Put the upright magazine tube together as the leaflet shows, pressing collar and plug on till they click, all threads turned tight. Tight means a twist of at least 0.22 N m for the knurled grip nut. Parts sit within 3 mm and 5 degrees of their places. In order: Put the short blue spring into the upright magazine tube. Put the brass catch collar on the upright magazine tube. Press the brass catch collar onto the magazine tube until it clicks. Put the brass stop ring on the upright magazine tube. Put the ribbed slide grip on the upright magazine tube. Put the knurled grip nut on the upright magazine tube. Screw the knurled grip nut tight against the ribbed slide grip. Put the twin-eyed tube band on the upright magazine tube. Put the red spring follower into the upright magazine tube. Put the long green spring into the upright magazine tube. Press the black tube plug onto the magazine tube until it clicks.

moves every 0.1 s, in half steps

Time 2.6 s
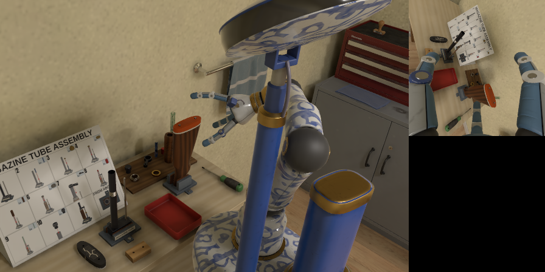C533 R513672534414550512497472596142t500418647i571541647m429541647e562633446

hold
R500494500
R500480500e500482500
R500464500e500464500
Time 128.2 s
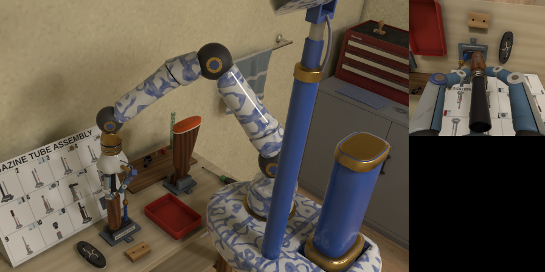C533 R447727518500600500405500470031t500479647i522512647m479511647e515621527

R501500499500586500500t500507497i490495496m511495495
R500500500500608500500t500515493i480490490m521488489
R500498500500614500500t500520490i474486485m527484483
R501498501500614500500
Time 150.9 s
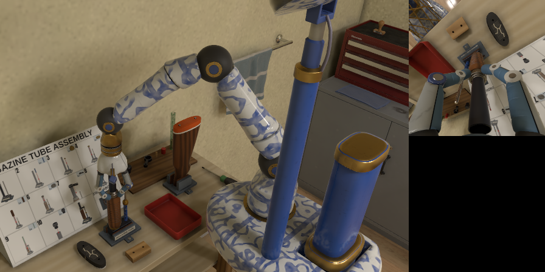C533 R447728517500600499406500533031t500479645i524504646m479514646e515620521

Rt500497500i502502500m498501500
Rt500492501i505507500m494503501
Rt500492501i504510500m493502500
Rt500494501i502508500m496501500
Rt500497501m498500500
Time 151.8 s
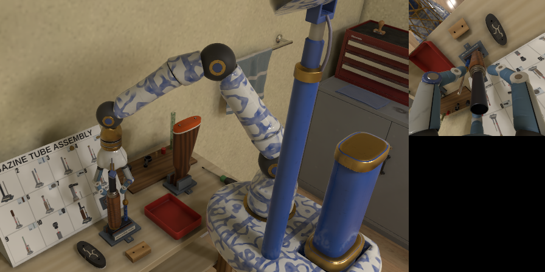C533 R447721517500600500406500533046t500469646i528515647m473516646e518618520

R500428500
R500428500i498500499
R496434518t500501500i497498499m502499499
R488444545t500506498i492495497m508495497
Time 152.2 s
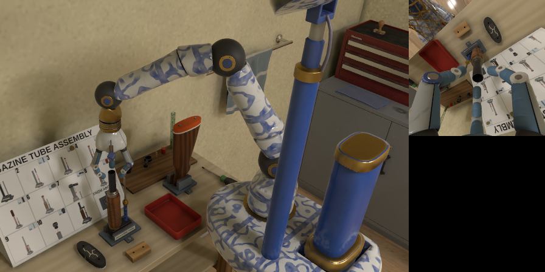C533 R447707518500600500406500533045t500470646i526515646m473516647e523615520

R487462575t500502500i497498500m504497499
R492486595500502500500t500506498i493496497m508495497
R499506605500506500500t500497501i504502501m497502501
R504520606501510499500
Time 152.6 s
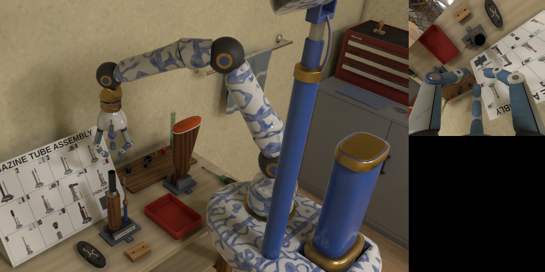C533 R445702536500600499406500535032t500474645i520512644m480512644e522616526

R506532603501510499500i505503502m495503502
R511540602503510500500
R515544598501510501500
R518546595501512501500
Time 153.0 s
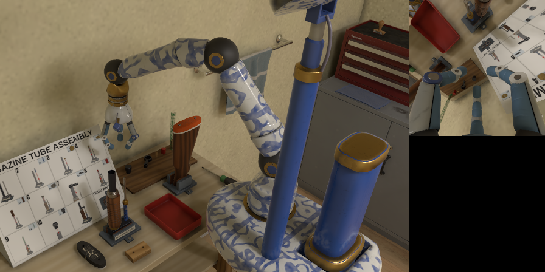C533 R447710558500600499409500542042t500470646i525514646m475515646e520620534

R519552593501512501500
R519556591501510499500
R521558589501510499500
R522560588501510501500
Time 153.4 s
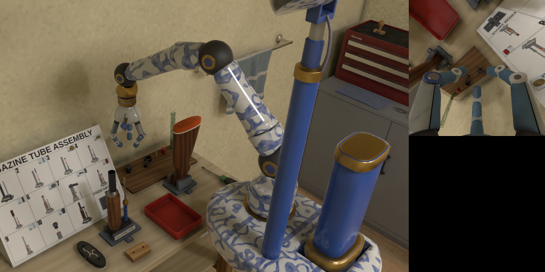C533 R451722577501600500413501549042t500470646i525514646m475515646e517626544

R524562584501512501500
R525564582501512501500
R525564579501510499500
R526566578501510499500
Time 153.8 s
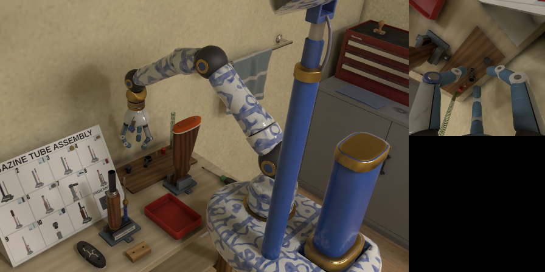C533 R456735595501600500417501556042t500470646i525514646m475515646e514634554

R526568578501510501500
R526570578501510501500
R526570572501508501500
R524568564
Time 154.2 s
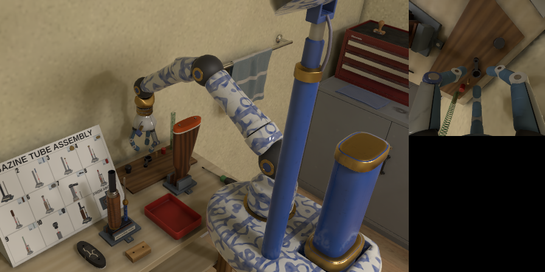C533 R462750611501600500421501561042t500470646i525514646m475515646e513646564

R521556552
R515544538
R508528520
R504512507
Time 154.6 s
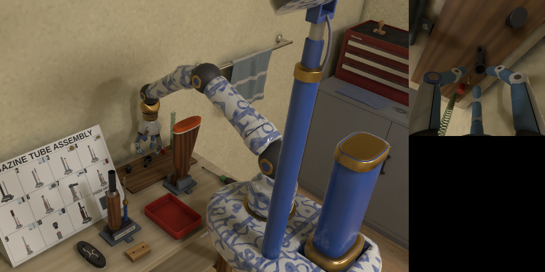C533 R465760619500600500421500562042t500470646i525514646m475515646e513655570

hold
hold
hold
hold
hold
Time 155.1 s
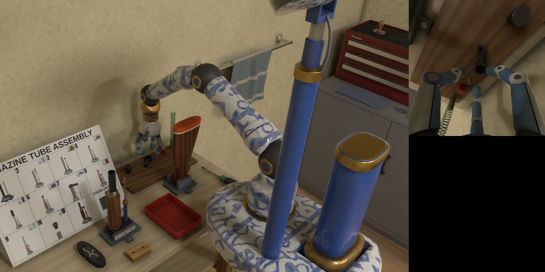C533 R465760619500600500421500562042t500470646i525514646m475515646e513655570

R496502499
R493506499500498500500
R493510499
R493510499500498500500
